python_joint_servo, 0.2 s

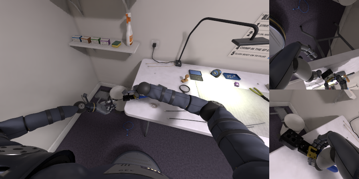R joints 63 15 -82 96 32 -74 61, 533 60 780, 0 0 -100, 94 35 0, 34, tips 15 27 123, 21 75 125, 4 76 125, -12 82 122, -28 73 109. L joints 16 69 -53 107 -70 21 -63, 468 219 747, 54 -84 1, -1 1 100, 40, tips 15 -19 124, 23 -74 125, 7 -74 125, -10 -40 66, -21 -39 59. Torso joints 615. Base. Head 9 49. Camera 128 13 1323, 65 10 -75, 15 -99 0
right.servo_j([1.091, 0.259, -1.427, 1.669, 0.555, -1.293, 1.072])
right.gripper.move(0.034)
right.move_thumb(0.015, 0.027, 0.123)
right.move_index(0.021, 0.075, 0.125)
right.move_middle(0.004, 0.076, 0.125)
right.move_ring(-0.012, 0.082, 0.122)
right.move_little(-0.028, 0.073, 0.109)
left.servo_j([0.278, 1.206, -0.918, 1.866, -1.219, 0.363, -1.105])
left.gripper.move(0.040)
left.move_thumb(0.015, -0.019, 0.124)
left.move_index(0.023, -0.074, 0.125)
left.move_middle(0.007, -0.074, 0.125)
left.move_ring(-0.010, -0.040, 0.066)
left.move_little(-0.021, -0.039, 0.059)
torso.move(0.615)
base.move(0.000, 0.000, 0.000)
head.move(0.152, 0.852)

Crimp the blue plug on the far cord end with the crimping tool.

right.servo_j([1.070, 0.333, -1.413, 1.763, 0.532, -1.343, 1.122])
right.gripper.move(0.019)
right.move_thumb(0.017, 0.059, 0.111)
right.move_index(0.021, 0.051, 0.119)
right.move_middle(0.004, 0.065, 0.122)
right.move_ring(-0.012, 0.078, 0.121)
left.servo_j([0.281, 1.206, -0.921, 1.868, -1.224, 0.362, -1.098])
left.move_little(-0.021, -0.040, 0.059)
head.move(0.153, 0.851)
